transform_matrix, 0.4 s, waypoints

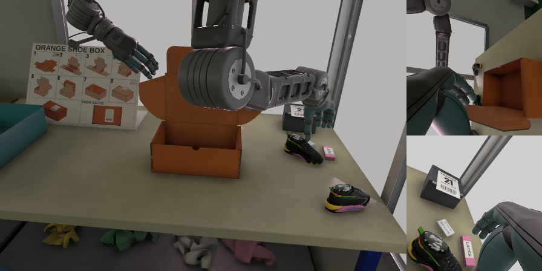R 397 -182 107, 18 3 -98, 92 36 18, 73, tips 15 3 125, 21 91 126, 4 91 125, -12 91 122. L -28 115 251, 63 7 -77, -19 98 -6, 65, tips 15 -7 124, 21 -87 125, 4 -87 125, -13 -87 121. Base. Camera -333 -773 495, 45 78 -43, 87 -49 4
right matrix: -0.358 0.917 0.178 0.397 0.933 0.359 0.025 -0.182 -0.041 0.175 -0.984 0.107; gripper: 0.073; thumb: 0.015 0.003 0.125; index: 0.021 0.091 0.126; middle: 0.004 0.091 0.125; ring: -0.012 0.091 0.122
left matrix: -0.753 -0.191 0.629 -0.028 -0.188 0.979 0.073 0.115 -0.630 -0.063 -0.774 0.251; gripper: 0.065; thumb: 0.015 -0.007 0.124; index: 0.021 -0.087 0.125; middle: 0.004 -0.087 0.125; ring: -0.013 -0.087 0.121
base: 0.000 0.000 0.000

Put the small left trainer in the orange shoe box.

right matrix: -0.206 0.957 0.203 0.410 0.979 0.203 0.035 -0.182 -0.007 0.206 -0.979 0.103; index: 0.021 0.090 0.126; middle: 0.004 0.090 0.126
left matrix: -0.748 -0.135 0.650 -0.024 -0.136 0.990 0.049 0.122 -0.650 -0.052 -0.758 0.256; index: 0.021 -0.086 0.125; middle: 0.004 -0.086 0.125
